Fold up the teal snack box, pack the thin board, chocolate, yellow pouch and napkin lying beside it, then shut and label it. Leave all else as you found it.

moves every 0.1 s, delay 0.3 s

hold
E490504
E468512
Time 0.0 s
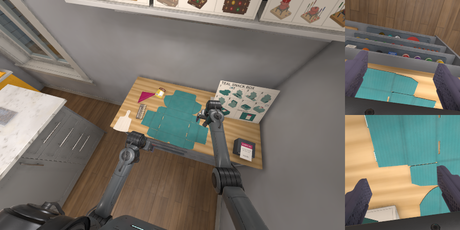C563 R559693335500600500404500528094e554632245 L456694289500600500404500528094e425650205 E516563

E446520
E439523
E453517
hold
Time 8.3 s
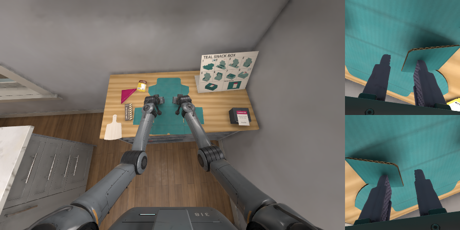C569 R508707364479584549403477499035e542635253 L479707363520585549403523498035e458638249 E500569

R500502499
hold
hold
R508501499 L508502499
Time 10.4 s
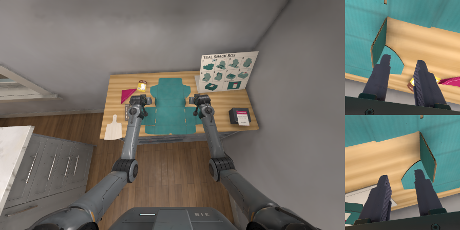C569 R540697358490587548401489499035e557644240 L455697357509587548401510499035e447644239 E500569

R527527491499500500500 L473528491498500500500
R511529496 L489529496
R503520500 L498520499
R499510500 L501510500
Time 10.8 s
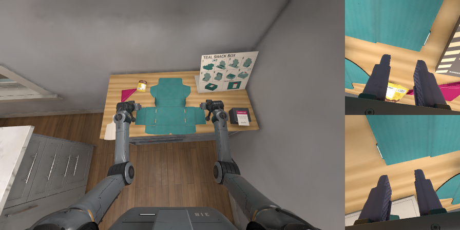C569 R564708350490589544401489499035e562646236 L431708349509589545401510499035e442646236 E500569

R494504500 L505504501
R490502500 L509502501
R487502500 L514502500
R487501500 L514501500
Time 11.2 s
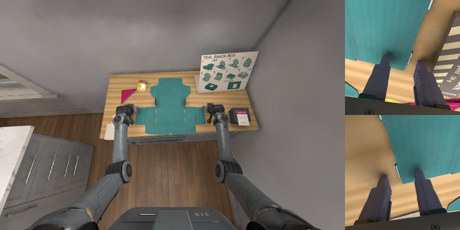C569 R567717349490589544401489499036e564645237 L428717348509589544401510499035e440646237 E500569

R490496500 L509496500
R491490500 L508490500
R488483500 L511483501
R485479500 L514480501
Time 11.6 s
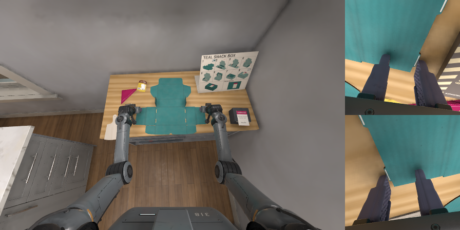C569 R564717349492589544400491500038e563646237 L432717348508590544400509498037e441646237 E500569

R481480499 L518480500
R477482499 L522482500
R473485499500499502507 L526485500
R471490499500499503500 L529489500500501497507
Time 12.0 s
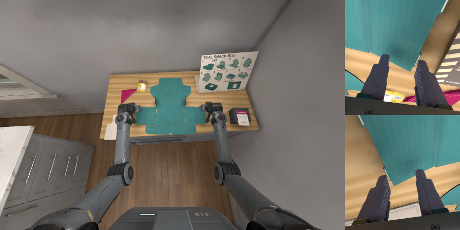C569 R562710349492589544400491500038e562646235 L433710348507590544400508498038e442646235 E500569

R469495499 L532494499
R468500498 L533499499
R468505498500498505500 L532505499500501495500
R471507498500499506500 L528507499500501494500
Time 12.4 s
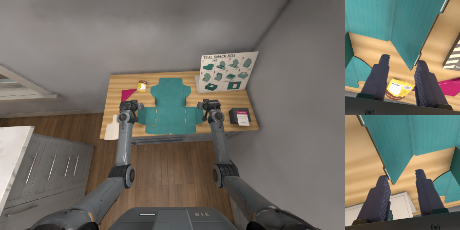C569 R555701349493589544400492500038e560647234 L440701348506590544400508498037e443647233 E500569

R483499497502500503500 L517499498502501497500
R497489493504500499500 L505489493504500501500
R503489476504500499500 L498489477504500501500
R505498461 L496498461502500500500
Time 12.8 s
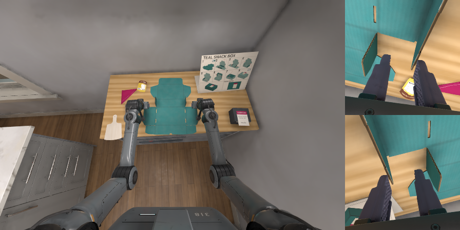C569 R544698349490589544401489499035e556647234 L451698348509589544401511498035e447647233 E500569

R505506452501500500500 L496506451501500500500
R505507452 L496507451
R505506453501500500500 L496506454501500500500
R506508455 L496508456501500500500
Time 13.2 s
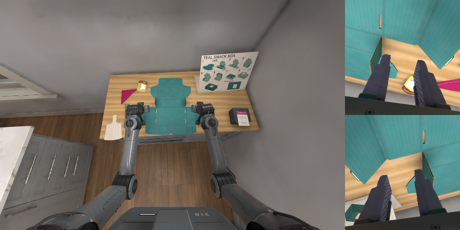C569 R543695339490587548401489499035e558650222 L452695338508587548401510499035e447650221 E500569

R505518463 L497518462501500500500
R503529473 L498529472
R501537484501500500500 L498537484e505497486
R500538491 L499538492
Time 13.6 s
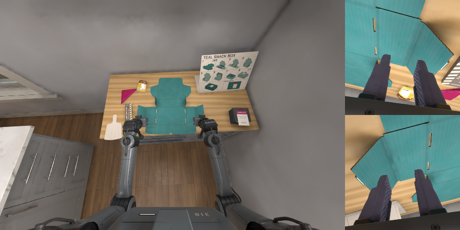C569 R545698318491586549401490499035e561651201 L450698317508586550401510499035e447650199 E500569

R501525496 L501524496
L500508499
hold
R500500500
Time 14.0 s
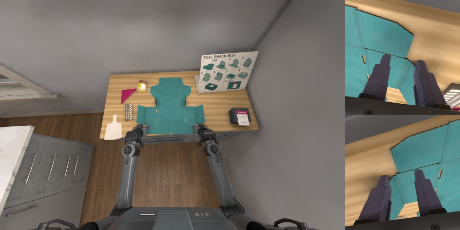C569 R546711309491586550401490499035e562650193 L450711309508586550401510499035e449649192 E500569

hold
R499504500 L501502500
R498508501 L503504500
R492505501 L504505500
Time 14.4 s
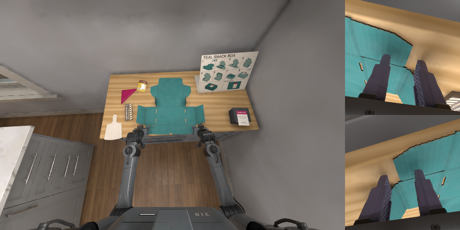C569 R546715309491586550401490499035e562650193 L450715308508586550401510499035e449649192 E500569

R486501501 L505505501
R486495501 L509502501
R491488501 L516501501
R496482500 L516495501
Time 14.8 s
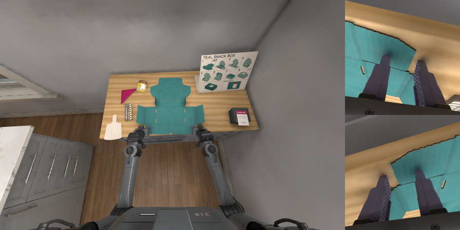C569 R544716309491586550400490499036e562650194 L451717308508586550401510499035e448649192 E500569

R490479499 L513488501
R481479499 L511482500
R476481499 L514479500
R473486498499498502507 L519480500
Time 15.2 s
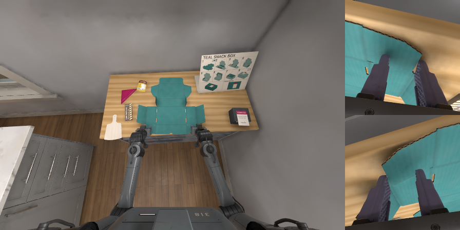C569 R542710309493586550400491500038e562650194 L454715308506586550400509498038e448649192 E500569

R471491498 L523482500
R468496498500499504500 L527485500
R468501498 L529489500
R469508498499499505500 L531495500500501497500
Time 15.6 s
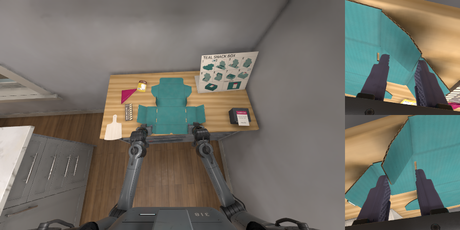C569 R535701309493586550400492500038e565650195 L458706308506586550400508498038e447649191 E500569

R472513498498499507500 L533501500500501496500
R475520498498499508500 L534506500500501494500
R481526498498500508500 L533512501499501492500
R488532498498500509500 L530521501499501491500
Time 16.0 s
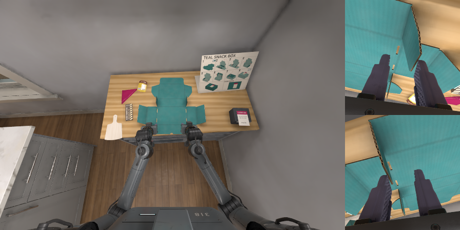C569 R521698309489585551401487499034e564651199 L468699308506586550400508498036e445650193 E500569

R485526500499499510500 L523527502499500491500e524496497
R487519498499500507500 L518527500500500490500e512498500
R496509499500500503500 L515526500500501490500e502499502
R509491500502500497500 L510520499499501493500e502499502
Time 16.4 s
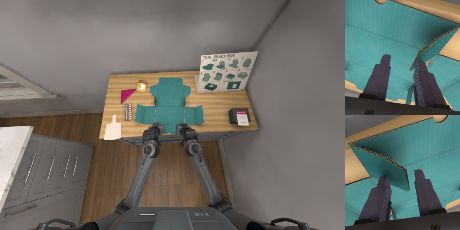C569 R513709309477584549403475499035e552650197 L481703309515586549402518498035e451649194 E500569

R519476501505501491500 L503509499500500497500e502499500
R525479501512502488500 L493491500502500503500
R526490501519503488500 L482477500505499509500
R524501501522503490500 L475479499511498512500
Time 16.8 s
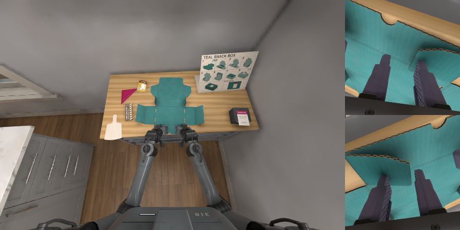C569 R513708309478583550403475499036e550650196 L486712309525584549404529499035e454649195 E500569

R522508501523503491500 L473490499518497512500
R519513501522502492500 L475501500522497511500
R516515501520501494500 L478508501522497510500
R510510501513500496500 L481514502522498509500
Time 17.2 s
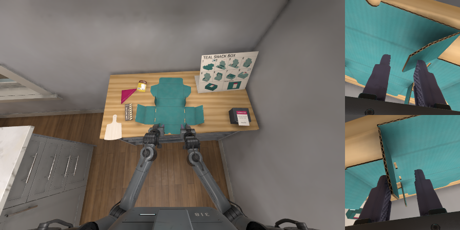C569 R523705310492572569401490498036e562650191 L479705309515581557402518499035e446649192 E500569

L484515502521499507500
L490510500512500504500
L497504500504500501500
hold
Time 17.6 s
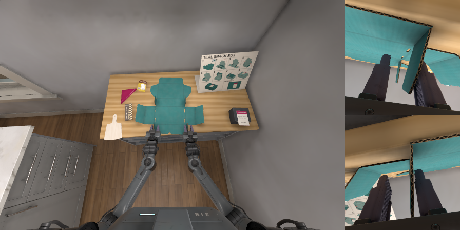C569 R530710310499550587400500498036e566649188 L469709309500556583400502499035e438648186 E500569

L501500500
hold
hold
R495500500500502500465 L498500503500501500465
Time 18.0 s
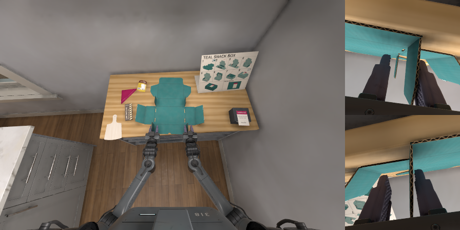C569 R530710310499550587400500499036e566649188 L467710310499550587400500499035e437648186 E500569

R490500500500503500500 L496500505500503500500
R490500500500502500500 L495500504
R497500500498501500500 L499500502498501500500
R502499501490500500500 L502499502490500500500
R502498504481500500500 L501498504481500500500
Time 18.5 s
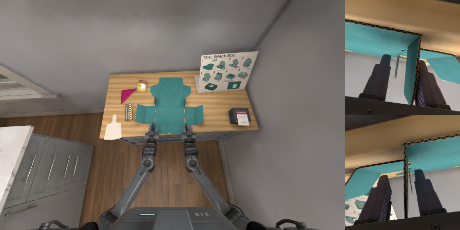C569 R528710310501550587400500501036e563649189 L466710311501550587400500501028e435648186 E500569

R500497506477500500500 L500498505477500501500
R501498505477500501500 L499499504476500501500
R501499503476500500500 L500499503476500500500
R501499503476500500500 L500500503475500500500
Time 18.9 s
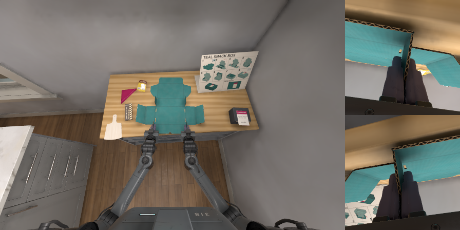C569 R527710310501559581400500502007e561650191 L466710311501559581400500502006e436649189 E500569

R501500504476501500500 L500501504475500501500
R501502504476501500500 L500502504475500501500
R501503504476500500500 L500503503475500500500
R501503502477500500500 L500503502477500500500
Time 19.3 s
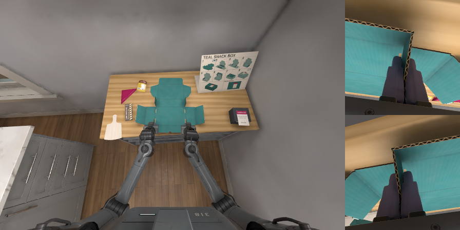C569 R527709313500586552400500501007e556651202 L466708314501586552400500502006e440651200 E500569

R501503500486500500500 L500503500486500500500
R501502498495500500500 L500502498
hold
hold
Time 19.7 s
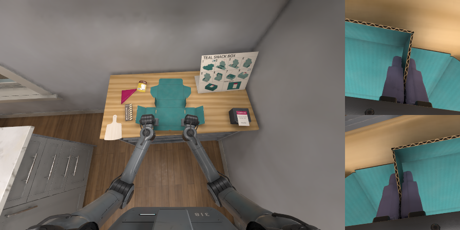C569 R527709315500598518400500502007e553650221 L466709316500598518400500502006e443650219 E500569

R501503499 L500502499499500500520
R501505499
hold
L500499499501500501500
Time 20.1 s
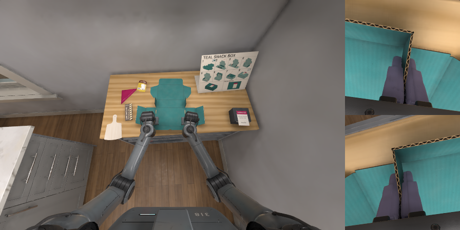C569 R527709315500599515400499502007e553649223 L466709316500599515400500502006e444650221 E500569

L501482497507500501500
L504464496514501500500
L509465492516509503500
L514474490515518507500
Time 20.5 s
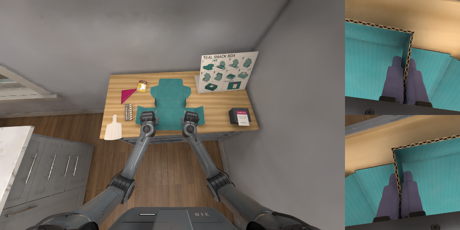C569 R527709315500599514400499502007e553649223 L466709316500599514400499501013e443650222 E500569

L517487489512524510500
L518498489509527511500
L519503489508528512500
L519504489508528512500
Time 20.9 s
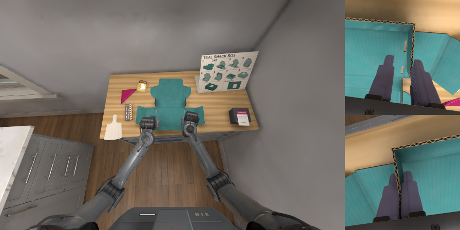C569 R527709315500599514400499502007e553649223 L470695313499593536401493515026e429650215 E500569

L518504489507528512500
L519504489507528512500
L519504489507528512500
L519504489507528512500
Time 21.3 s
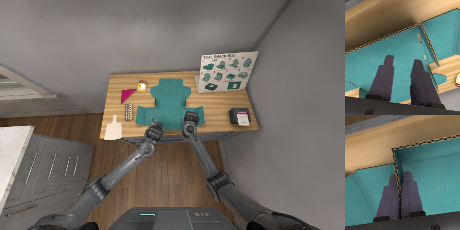C569 R527709315500599514400499502007e553649223 L477695308499588547416474547026e415647219 E500569

L519504488507528512500
L519505489507528512500
L518510493506526512500
L516516499505523510500
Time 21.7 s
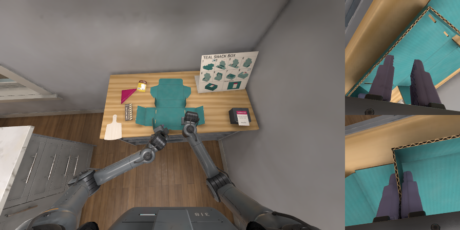C569 R527709315500599514400499502007e553649223 L487697303507582557455451575026e406642228 E500569

L510521508503514506500
L503524516
L501525520
L499524518
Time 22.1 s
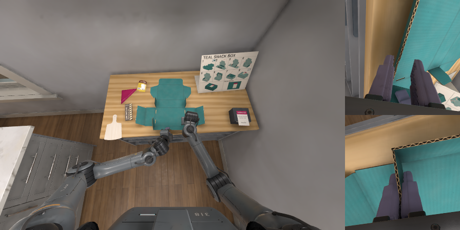C569 R527709315500599514400499502007e553649223 L494701300516578561496439579026e404638236 E500569

L499515510
L500505503
hold
hold
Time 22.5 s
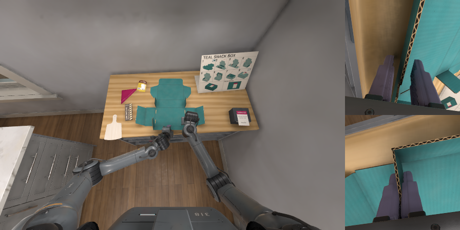C569 R527709315500599514400499502007e553649223 L495712308517578561500438579026e410640237 E500569

R501505499500500499540 L499500499500500500473
R501505499500500499540
R501506499500500500540 L500501499
R500505500500500500540
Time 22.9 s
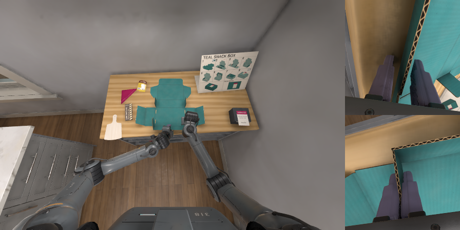C569 R527709315500599514400499502007e553649223 L495714309517578561500438579026e410641237 E500569

R499500501500500500540
R500499501500500500540
R501500500500500500540
R500500500
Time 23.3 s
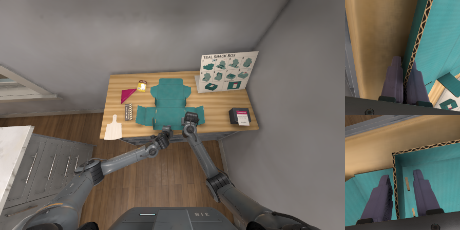C569 R527710314500599514400500502039e553649223 L495714309517577561500438578007e410640237 E500569

hold
hold
hold
hold
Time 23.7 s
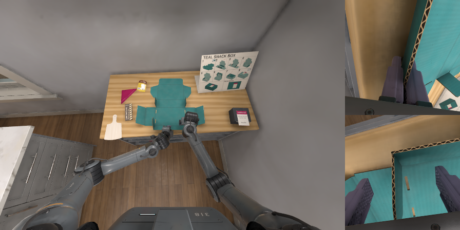C569 R527710315500599514400500502094e553649223 L495714309517577561500438578007e410640237 E500569

R500496500501500500500 L500500500
R500478499507500500500
R501463499513498499500 L500501500498500500500
R501466505512491498500 L501500501490500499500
R500475513509484496500 L501499503481501498500
